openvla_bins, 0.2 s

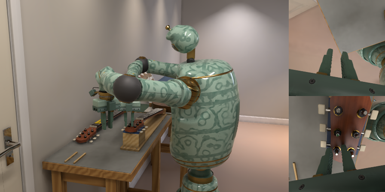R -77 141 1560, -1 98 22, 100 0 5, 20. L -158 127 1315, -1 98 22, 78 -13 61, 20. Base. Camera 606, 1 -98 -22

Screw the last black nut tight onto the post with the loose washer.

128 128 128 128 98 121 0 128 128 128 128 128 128 46 128 128 128
